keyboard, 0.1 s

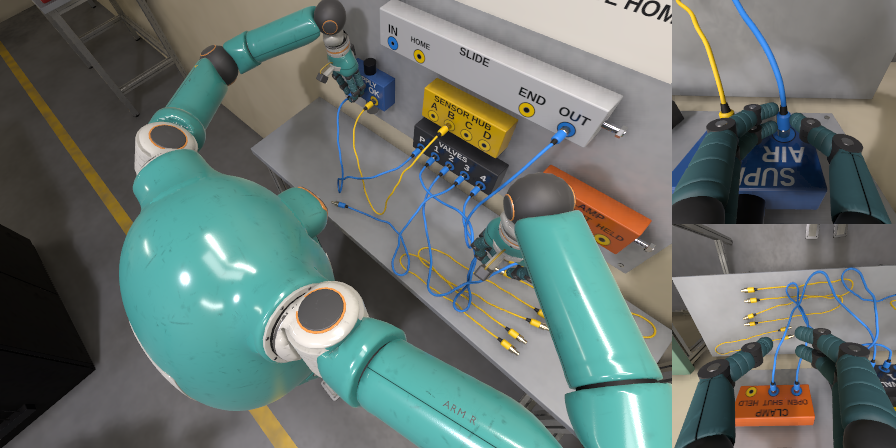R 214 622 251, 9 99 8, -69 1 73, 24, tips 0 -21 145, 12 20 146, -12 20 146. L -51 695 816, 10 99 10, -66 -1 75, 12, tips 0 15 145, 12 -14 147, -12 -14 147. Base. Camera 1675, -11 86 49, 99 13 0

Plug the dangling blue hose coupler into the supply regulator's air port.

L> a8 r9 s12 q3 z8 thumb 0 2 0 index 0 -2 0 middle 0 -2 0
